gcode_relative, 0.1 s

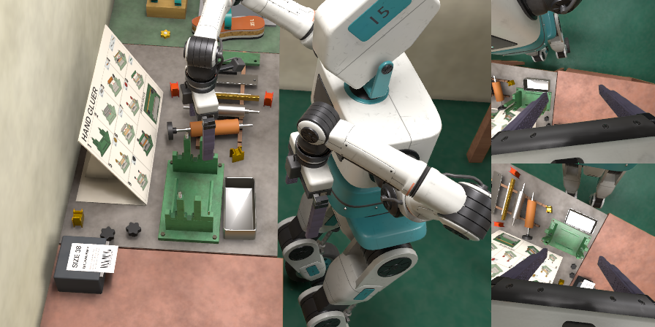R 436 -61 331, 0 0 -100, 0 100 0, 128. L 290 234 404, 0 0 -100, 0 100 0, 128. Base. Camera 679 992 1616, -20 -58 -79, -97 26 5

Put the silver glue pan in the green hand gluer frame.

M100 (base) -1.1 0.0 -1.5
